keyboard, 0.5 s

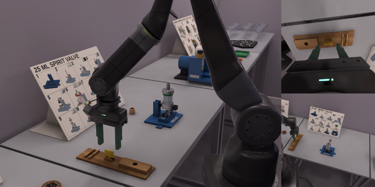R -100 506 929, 0 100 0, -88 0 47, 56. Base. Camera 578, 0 34 94, 100 0 0

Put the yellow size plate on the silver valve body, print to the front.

> a1 f23 w1
